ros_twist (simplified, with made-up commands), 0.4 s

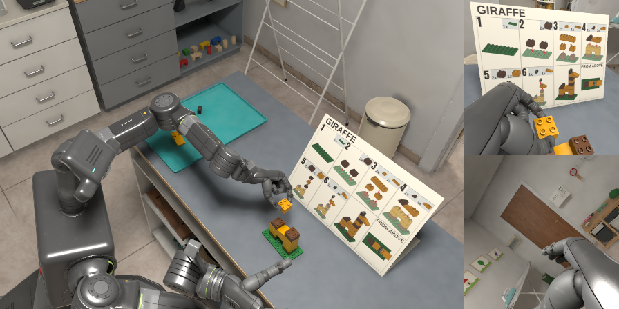R 451 -446 424, 99 -11 6, -12 -99 10, 96, tips 15 -12 123, 21 106 124, 4 106 125, -13 107 122, -28 104 102. L 620 -94 147, 22 -65 -73, -95 -32 0, 15, tips 15 -26 124, 15 -67 125, 7 -45 63, -10 -43 56, -22 -42 51. Base. Camera 220 -716 1174, 24 62 -75, 94 -35 0

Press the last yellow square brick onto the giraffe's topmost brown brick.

right_twist: {linear: {x: 0.000, y: -0.002, z: -0.001}, angular: {x: 0.00, y: 0.00, z: 0.00}}
right_gripper: {position: 0.096}
right_thumb: {thumb_x: 0.000, thumb_y: 0.000, thumb_z: 0.000}
right_index: {index_x: 0.000, index_y: 0.000, index_z: 0.000}
right_middle: {middle_x: 0.000, middle_y: 0.000, middle_z: 0.000}
right_ring: {ring_x: 0.000, ring_y: 0.000, ring_z: 0.000}
right_little: {little_x: 0.000, little_y: 0.000, little_z: 0.000}
left_twist: {linear: {x: -0.010, y: -0.157, z: -0.026}, angular: {x: 0.01, y: -0.01, z: -0.16}}
left_gripper: {position: 0.000}
left_thumb: {thumb_x: 0.000, thumb_y: 0.000, thumb_z: 0.000}
left_index: {index_x: 0.000, index_y: 0.000, index_z: 0.000}
left_middle: {middle_x: 0.000, middle_y: 0.000, middle_z: 0.000}
left_ring: {ring_x: 0.000, ring_y: 0.000, ring_z: 0.000}
left_little: {little_x: 0.000, little_y: 0.000, little_z: 0.000}
cmd_vel: {linear: {x: 0.000, y: 0.000}, angular: {z: 0.000}}
